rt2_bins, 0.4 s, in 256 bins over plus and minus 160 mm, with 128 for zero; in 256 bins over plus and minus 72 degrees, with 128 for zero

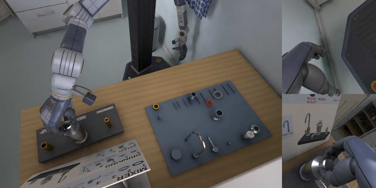R 421 -723 979, 0 0 -100, 22 -97 0, 23, tips 16 27 124, 25 64 125, 7 66 124, -10 43 56, -22 42 51. L 83 239 436, -49 0 -87, -87 0 49, 96, tips 15 12 123, 21 -106 124, 4 -106 125, -13 -107 122, -28 -104 102. Base. Camera 720 -631 1505, -40 30 -86, 60 80 0

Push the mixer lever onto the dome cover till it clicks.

0 128 128 129 128 128 128 185 126 100 139 131 144 133 128 143 134 128 128 128 128 128 128 128 128 128 128 128 128 0 128 128 128 128 128 128 128 128 128 128 128 128 128 128 128 128 128 128
